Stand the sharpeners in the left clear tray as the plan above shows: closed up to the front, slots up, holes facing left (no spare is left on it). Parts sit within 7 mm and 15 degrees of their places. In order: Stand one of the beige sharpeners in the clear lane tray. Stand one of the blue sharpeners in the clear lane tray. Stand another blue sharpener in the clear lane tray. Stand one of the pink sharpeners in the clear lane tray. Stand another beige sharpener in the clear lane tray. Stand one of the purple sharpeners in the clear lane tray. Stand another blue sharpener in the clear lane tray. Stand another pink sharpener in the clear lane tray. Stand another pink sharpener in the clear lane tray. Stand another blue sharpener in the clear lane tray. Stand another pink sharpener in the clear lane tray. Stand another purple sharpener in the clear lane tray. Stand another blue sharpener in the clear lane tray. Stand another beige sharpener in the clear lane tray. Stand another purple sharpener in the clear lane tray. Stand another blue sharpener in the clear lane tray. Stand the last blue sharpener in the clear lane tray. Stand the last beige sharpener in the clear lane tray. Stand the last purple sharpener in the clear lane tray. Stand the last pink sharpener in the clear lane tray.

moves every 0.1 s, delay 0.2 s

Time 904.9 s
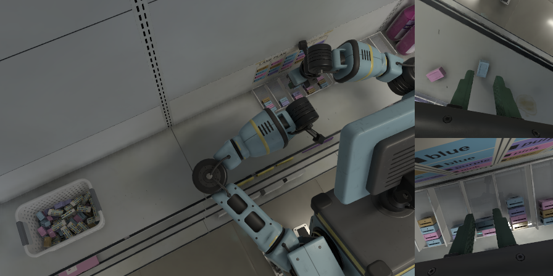C570 R579778401492598515588500547027e659740389 L568779350500600501424500435031e504739309

R500503500 L501505500
R500507500 L502511500
R500513500 L502516500
R500517499 L502518500
R501517498 L501516500
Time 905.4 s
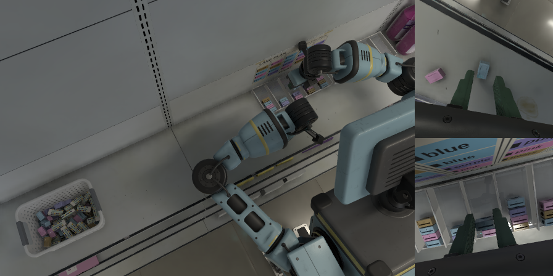C570 R579779401492598515588500547027e659741389 L568781350500600501425501434031e504740309

R501515498 L500511500
R501510499 L500506500
R500506500
R500502500
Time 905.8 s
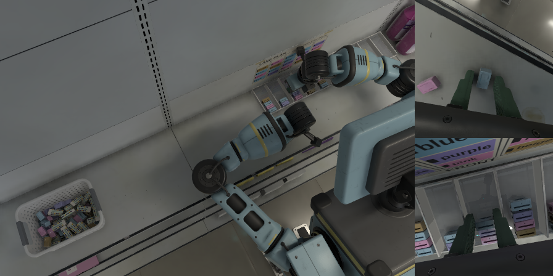C570 R579786401492598515588500547027e660745390 L569788350500600500424501434031e504744309

hold
hold
R500501500500500500510 L500500500500500501482
R500501500500500500503
L500500500500500500500
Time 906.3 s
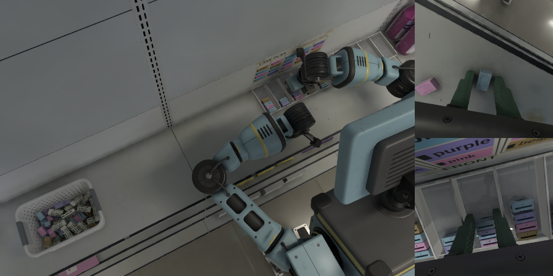C570 R579787401491598515588500547027e661745390 L569788350500600501424501434031e504744309

hold
hold
L500500500500500500496
hold
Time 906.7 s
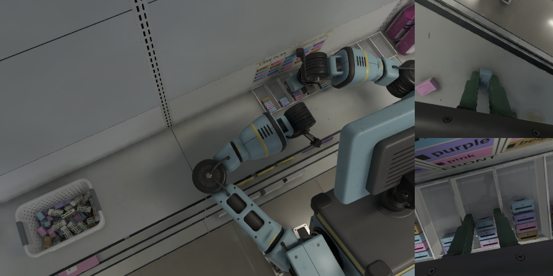C570 R579787401491598515588500547030e661745390 L569788350500600501425500434016e504744309

hold
R500493500 L500491500
R500484500 L500482500500499499500
R500474499 L500476501499492497500
R500470499 L499477501498482494500
R500475500 L498484502496468488500
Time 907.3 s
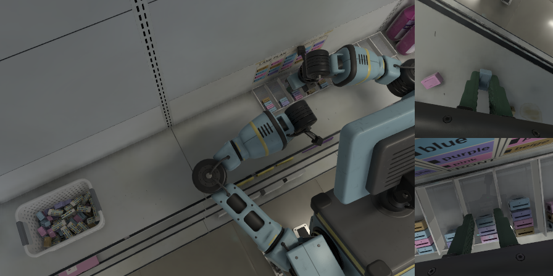C570 R579783401491598515588500547030e660744390 L569783350501600500426501433016e504742309

R500484500 L497493504494456484500e485505483
L496497504491451482500e484508481
R499498500 L496497505488450482500e485509481
R499500498500499500500 L497497505483451482500e487511482
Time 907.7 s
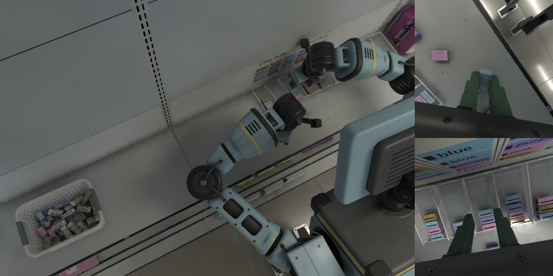C570 R579774401491598515588500547030e659738389 L568778351519598498470504405016e501741305

R498499494500496502500 L497496505480452482500e489510483
R495498482501487508500 L496496505477453482500e489509483
R491496468502477514500 L496497504474455482500e490509484
R489494459504472517500 L496495504470457482500
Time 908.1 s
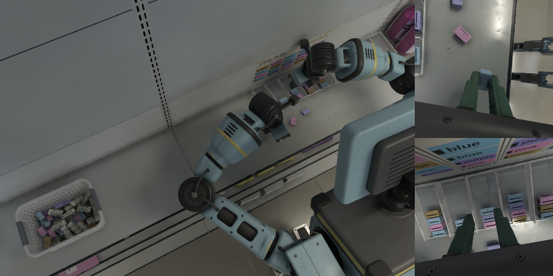C570 R578773399488598515586502551030e660738389 L566776354546589497538477411016e495745297

R487492455507470519500 L496494504468460483500
R486493454509470520500 L496496505469465484500
R486493454511470520500 L497497504473472486500
R487492454513471521500e513513501 L498498502483484492500
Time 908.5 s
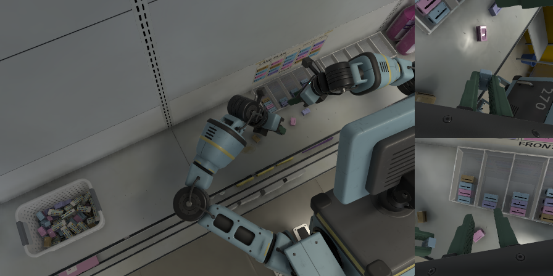C570 R573770381458590512555515582030e668743391 L565774355569573496568434467016e491749291

R488491455515474521500 L499499501492493497500
R491492463513480517500
R493495473510486513500
R496498486505492507500
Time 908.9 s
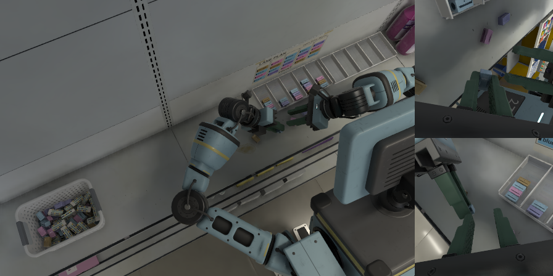C570 R568767361430571505514506599030e673749392 L564773356576564497564424497016e490751289

L500500500
hold
hold
hold
R496503500500500500513
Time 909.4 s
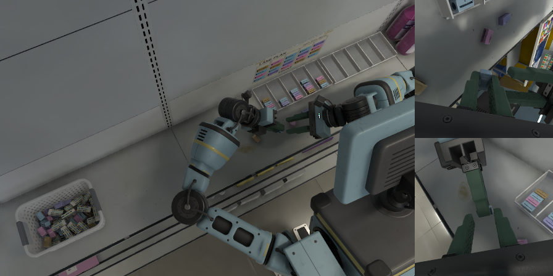C570 R567766356423564503504500600030e673752392 L564773356576565497564424497016e490751289

R492506500
R487510500
R485512501
R487511501
R491507500
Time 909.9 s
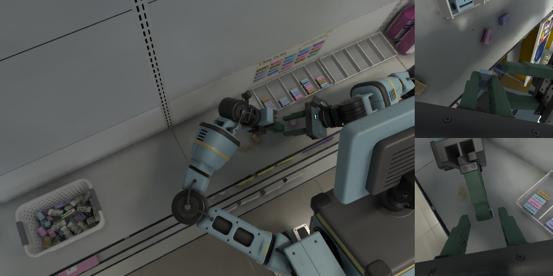C570 R564768356423564502504500600043e671753391 L564773356576565497565424497016e490751289

R496503500
hold
hold
R500500500
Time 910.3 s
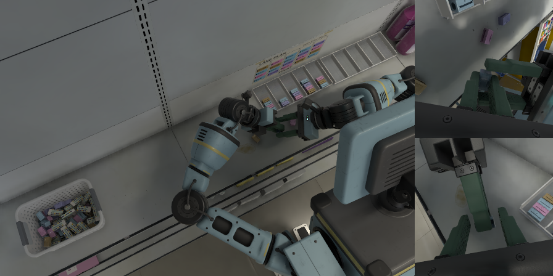C570 R560771356423564502504500600043e668755391 L564773356576565497564424497016e490751289

R500500500500500500481
hold
hold
hold
hold
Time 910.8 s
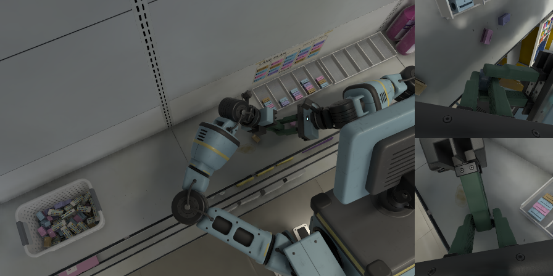C570 R560771356423564502503500600028e668755391 L564773356576565497564424497016e490751289

R500500500500500500495
hold
hold
L500500500500500500515
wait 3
L496497500
